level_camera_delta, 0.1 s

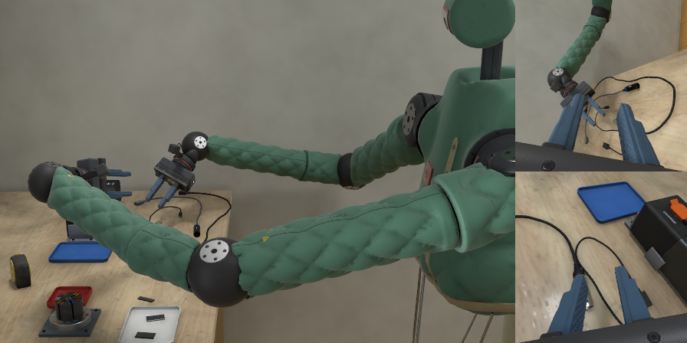R -293 643 1800, -52 59 -62, -85 -39 35, 31. L -318 501 1521, 61 27 74, 5 92 -38, 36. Camera 723, 0 30 95, 100 1 0

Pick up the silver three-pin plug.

R495508495513494477500 L494509512507505483500
